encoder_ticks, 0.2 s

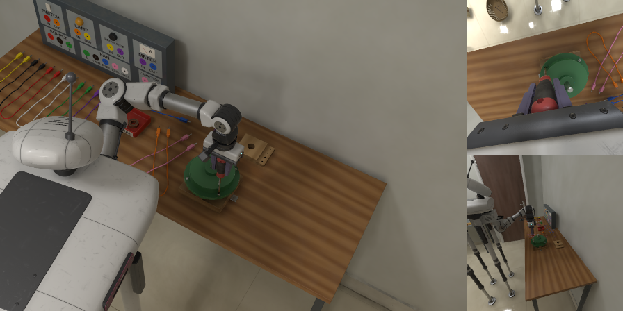R joints -20 107 68 115 65 102 -92, 534 -264 217, 0 0 -100, 17 99 0, 33. Torso joints 553. Base. Camera -461 -525 1569, 61 14 -78, 32 -94 8
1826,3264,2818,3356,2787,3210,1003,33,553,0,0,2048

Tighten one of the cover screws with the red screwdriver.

1822,3250,2815,3363,2793,3209,1364,1,552,0,0,2048
